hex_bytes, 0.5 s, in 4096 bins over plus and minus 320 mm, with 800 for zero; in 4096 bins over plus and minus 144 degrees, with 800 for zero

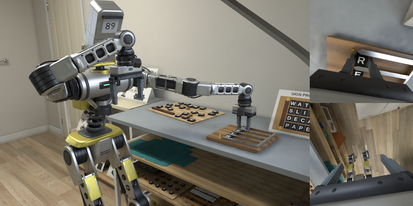R -105 212 944, 0 100 0, -70 0 -71, 110. L 454 485 1339, 0 100 0, 71 0 -71, 40. Base. Camera 519, -1 24 97, 100 4 0

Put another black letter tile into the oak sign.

80080080080080080000080180075E800800800A32800800800
